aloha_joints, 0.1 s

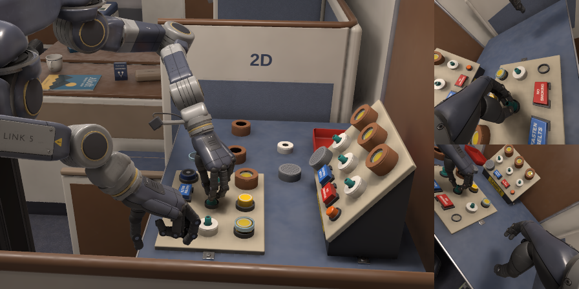R joints 94 103 -110 136 63 -33 35, 341 -251 131, 0 0 -100, 94 34 0, 68, tips 15 5 124, 24 88 126, 6 88 126, -10 40 66, -22 39 59. L joints 46 71 -109 114 46 -48 31, 402 39 47, 2 -1 -100, -64 77 -1, 6, tips 15 -36 124, 24 -57 125, 6 -57 125, -10 -43 57, -22 -42 51. Torso joints 619. Base. Camera 489 -989 699, -6 89 -46, 100 7 0
[0.799, 1.241, -1.896, 1.983, 0.799, -0.830, 0.543, 0.07, 0.015, -0.036, 0.124, 0.024, -0.057, 0.125, 0.006, -0.057, 0.125, -0.010, -0.043, 0.057, -0.022, -0.042, 0.051, 1.642, 1.806, -1.914, 2.371, 1.108, -0.583, 0.614, 0.71, 0.015, 0.005, 0.124, 0.024, 0.088, 0.126, 0.006, 0.088, 0.126, -0.010, 0.040, 0.066, -0.022, 0.039, 0.059, 0.619, 0.000, 0.000, 0.000]

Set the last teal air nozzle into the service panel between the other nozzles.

[0.800, 1.243, -1.895, 1.985, 0.801, -0.831, 0.542, 0.08, 0.015, -0.035, 0.124, 0.024, -0.059, 0.125, 0.006, -0.059, 0.125, -0.011, -0.043, 0.056, -0.021, -0.041, 0.052, 1.641, 1.806, -1.914, 2.371, 1.108, -0.583, 0.614, 0.71, 0.015, 0.005, 0.124, 0.023, 0.088, 0.125, 0.006, 0.089, 0.126, -0.010, 0.040, 0.066, -0.021, 0.039, 0.060, 0.619, 0.000, 0.000, 0.000]
